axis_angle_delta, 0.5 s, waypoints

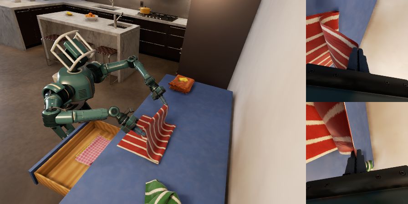R 682 -237 1014, 86 8 -51, 51 0 86, 2. L 702 110 1014, 78 -41 -47, 51 0 86, 2. Base. Camera 938 -928 1761, -25 78 -57, 93 37 10

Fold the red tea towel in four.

right position: -6.1 -0.1 -3.5; rotation: 0.01 1.00 0.00 9.3; gripper: 0.0
left position: -6.2 0.2 -3.6; rotation: 0.02 1.00 0.04 9.4; gripper: 0.0
base: 0.0 0.1 0.0
